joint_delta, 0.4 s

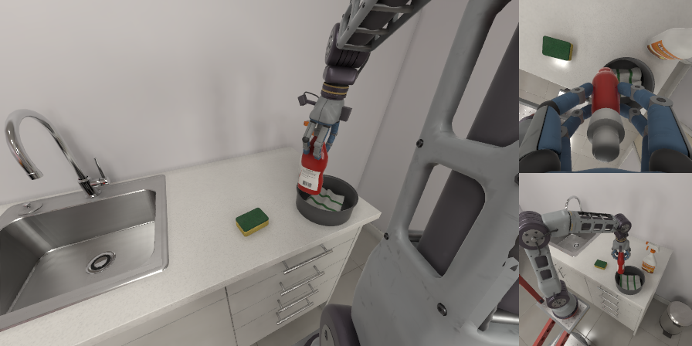R joints 30 3 109 5 65 32, 675 -201 249, 10 4 -99, 43 -90 1, 32, tips 19 -23 146, 18 24 146, -18 25 146, -18 -24 145. Torso joints 407. Camera 294 153 488, 76 -34 -55, -41 -91 0

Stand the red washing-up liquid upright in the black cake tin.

R559498500499507431485t500524489i500466484m500464483r500534484
